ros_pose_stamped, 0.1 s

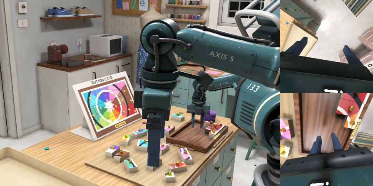R 248 -498 946, -1 -7 -100, -100 2 1, 30. L 372 451 1290, 0 0 -100, 0 100 0, 110. Base. Camera 328 1016 1569, 13 -95 -30, -99 -15 2
right_pose: {position: {x: 0.2475, y: -0.4981, z: 0.9462}, orientation: {x: 0.700, y: -0.714, z: 0.022, w: 0.030}}
right_gripper: {position: 0.0303}
left_pose: {position: {x: 0.3720, y: 0.4512, z: 1.2899}, orientation: {x: -0.001, y: 1.000, z: 0.000, w: 0.000}}
left_gripper: {position: 0.1100}
base: {forward: 0.0000, left: 0.0000, turn_left: 0.000}

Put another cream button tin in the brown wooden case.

right_pose: {position: {x: 0.3066, y: -0.4869, z: 0.9474}, orientation: {x: 0.737, y: -0.676, z: 0.016, w: 0.017}}
left_pose: {position: {x: 0.3720, y: 0.4514, z: 1.2902}, orientation: {x: -0.001, y: 1.000, z: 0.000, w: 0.000}}
base: {forward: -0.0001, left: 0.0000, turn_left: 0.000}
